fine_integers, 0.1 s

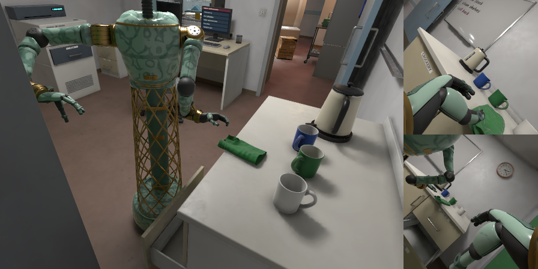R 339 -261 1020, 22 52 -83, 34 76 56, 81, tips 13 -11 103, 18 89 104, 4 89 105. L 258 301 930, 93 37 5, 36 -93 8, 36, tips 13 -15 105, 18 -64 106, 4 -64 105. Camera 1094 84 1440, -82 13 -56, 12 99 6
33872,-26114,102000,5999,28329,8733,8060,1276,-1054,10324,1764,8945,10407,357,8934,10537,25830,30129,93033,-19771,-4535,-21080,3614,1274,-1502,10471,1772,-6390,10554,361,-6362,10547

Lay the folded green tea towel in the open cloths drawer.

33900,-26058,102010,6002,28333,8741,8052,1258,-1031,10331,1762,8990,10424,327,8935,10574,26186,29832,92732,-20586,-3013,-19646,3821,1314,-1440,10464,1769,-6458,10552,363,-6451,10544
